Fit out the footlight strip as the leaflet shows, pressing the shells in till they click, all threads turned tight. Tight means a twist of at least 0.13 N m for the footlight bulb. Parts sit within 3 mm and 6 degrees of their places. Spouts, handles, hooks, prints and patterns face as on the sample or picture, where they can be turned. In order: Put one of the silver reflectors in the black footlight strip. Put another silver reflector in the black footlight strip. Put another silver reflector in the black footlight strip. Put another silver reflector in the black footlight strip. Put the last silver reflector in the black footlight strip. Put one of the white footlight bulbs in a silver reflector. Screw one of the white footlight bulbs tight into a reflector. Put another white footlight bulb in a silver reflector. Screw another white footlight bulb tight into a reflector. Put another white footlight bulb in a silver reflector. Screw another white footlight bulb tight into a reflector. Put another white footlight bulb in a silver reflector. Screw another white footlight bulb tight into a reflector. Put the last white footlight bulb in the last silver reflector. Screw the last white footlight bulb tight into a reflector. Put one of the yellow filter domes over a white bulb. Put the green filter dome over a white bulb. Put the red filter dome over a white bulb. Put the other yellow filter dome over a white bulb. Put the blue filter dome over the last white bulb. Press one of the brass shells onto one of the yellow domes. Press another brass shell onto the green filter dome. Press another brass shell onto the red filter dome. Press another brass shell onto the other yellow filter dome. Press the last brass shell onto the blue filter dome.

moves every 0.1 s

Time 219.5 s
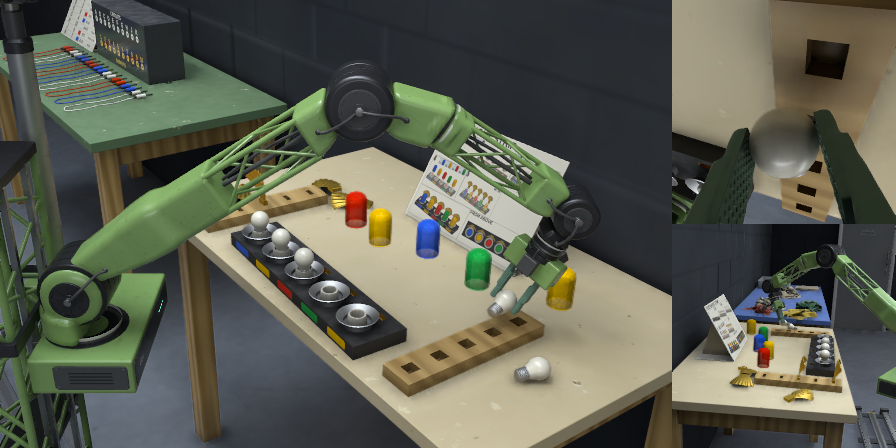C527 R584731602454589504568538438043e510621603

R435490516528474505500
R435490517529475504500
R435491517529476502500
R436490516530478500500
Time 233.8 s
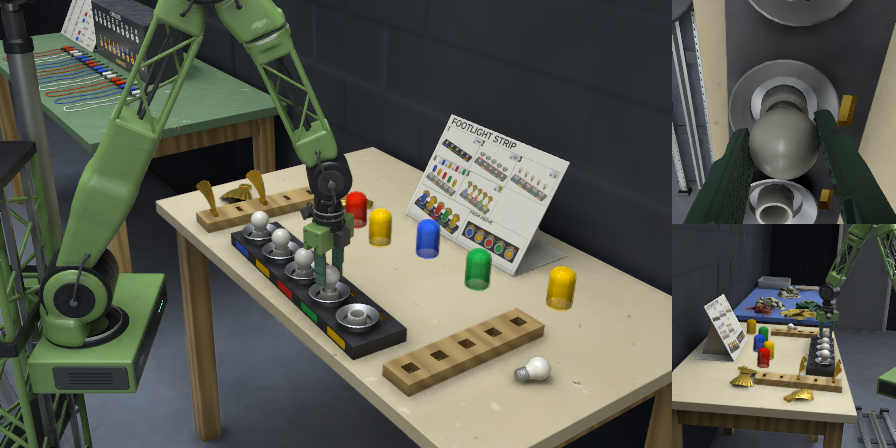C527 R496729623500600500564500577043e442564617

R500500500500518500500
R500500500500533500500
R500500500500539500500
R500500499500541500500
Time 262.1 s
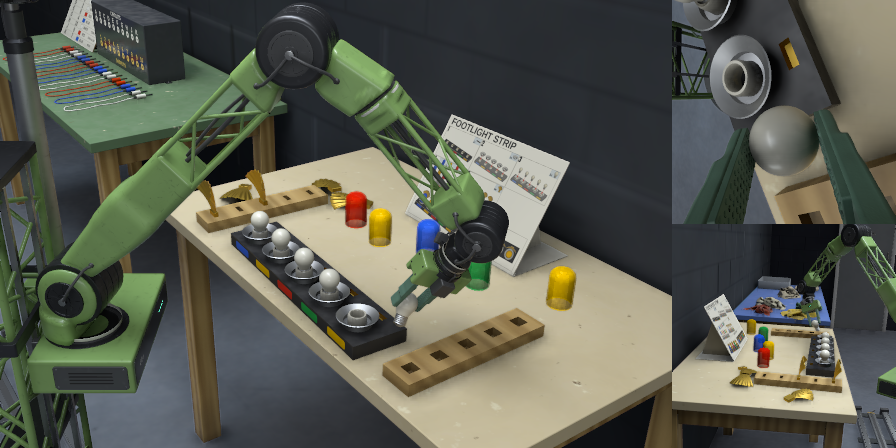C527 R529724592448580529583539539043e482591588

R455489518523480487500
R459490518521482487500
R465494514517484488500
R477500510511489492500
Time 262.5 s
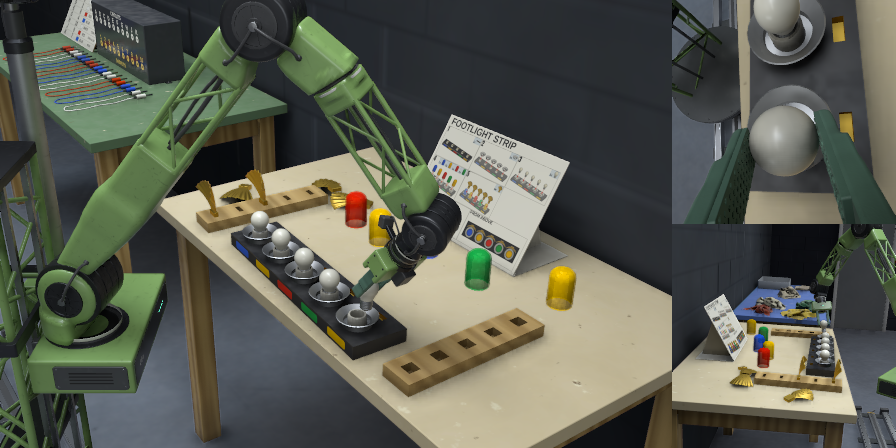C527 R512720600455580540573507568043e468580589

R488503505506495496500
R496504502
hold
R500500500500500500500
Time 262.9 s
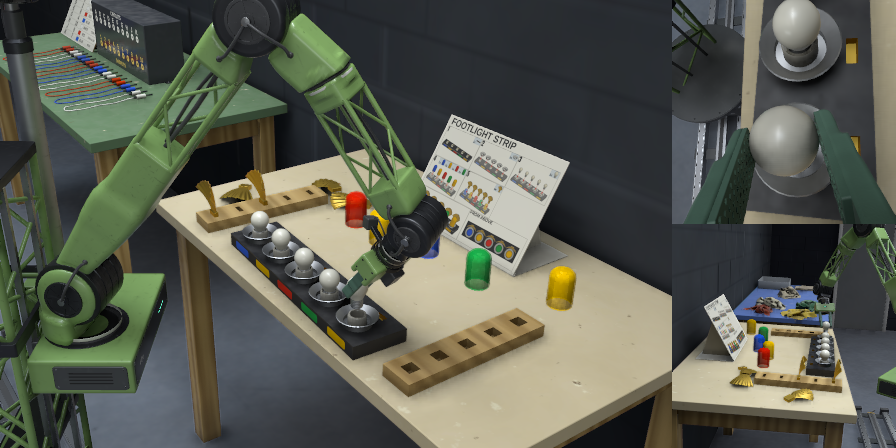C527 R508721601456579542570501572043e467579589

hold
hold
R501505499
R502509498
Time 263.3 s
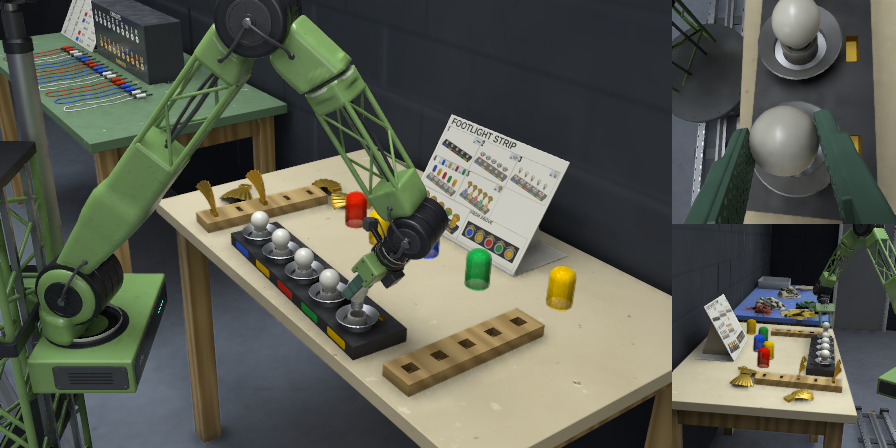C527 R508723601456579542570501572043e467580588

R502510498
R500509499
R500509500
R500508500
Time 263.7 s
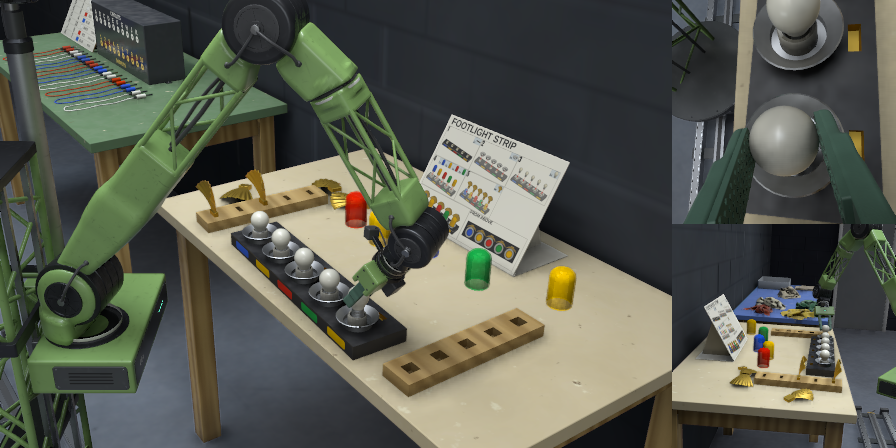C527 R509727601456579542570501572043e470582588

hold
R500501500
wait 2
R501501500500500500514
hold
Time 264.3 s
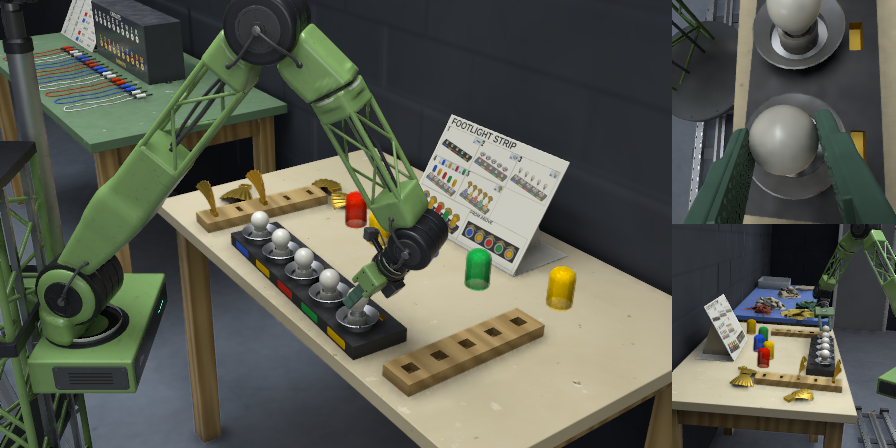C527 R509727601456579542570501572047e471583587

hold
hold
hold
hold
R500501500496497493500
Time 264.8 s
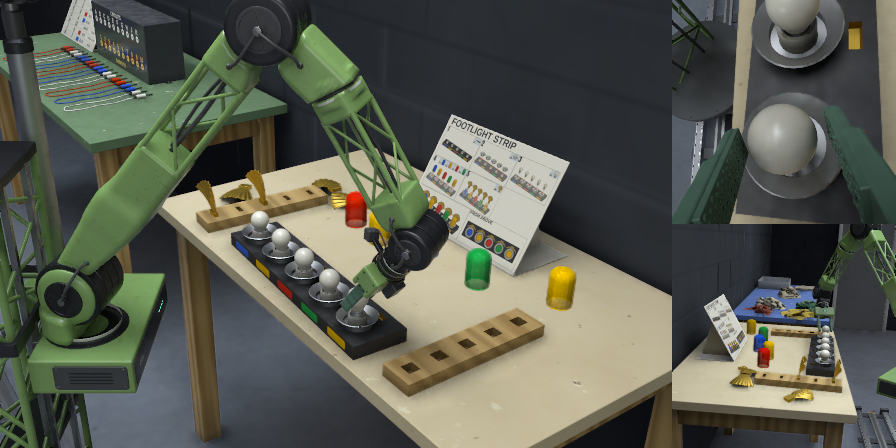C527 R509727601456579542570501572057e471583587

R501502499491494485500
R501501498486490478500
R503502497483485473500
R503501497483481473500
